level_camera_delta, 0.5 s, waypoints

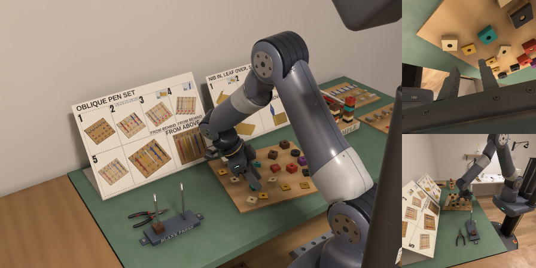R 127 804 1041, 53 85 -4, 9 0 100, 34. Base. Camera 876, -2 52 85, 100 4 0

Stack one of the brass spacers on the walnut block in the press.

R521503503500493499500 B500500500
